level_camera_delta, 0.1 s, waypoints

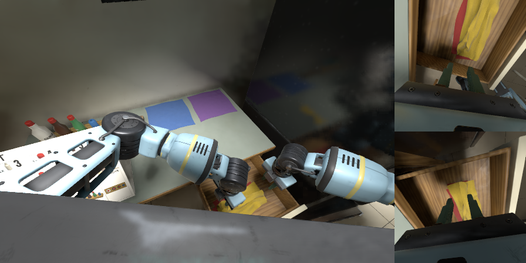R 304 613 231, 0 100 0, 40 0 -92, 34. L 103 584 161, 1 100 -1, 48 -1 -88, 34. Base. Head 5 50. Camera 1406, 0 77 64, 100 0 0

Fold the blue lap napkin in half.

R485479515501500499500 L477464536503483499500 B500500500 E497499
